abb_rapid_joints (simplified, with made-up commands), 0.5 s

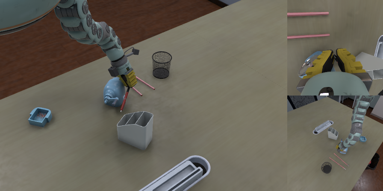R joints -16 -3 4 17 -19 -23 38, 415 -96 89, 1 -46 -89, -23 -87 44, 3. Torso joints 937. Camera -416 -617 946, 64 35 -69, 49 -87 1
MoveAbsJ [-16.3,-3.0,3.9,17.5,-19.4,-23.3,38.2], v10, fine, tool0;
g_MoveTo 2.9;
Set_torso [936.9];

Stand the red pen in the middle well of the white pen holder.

MoveAbsJ [43.5,-12.0,3.8,28.1,-4.1,-10.8,12.2], v500, fine, tool0;
g_MoveTo 0.0;
Set_torso [935.9];
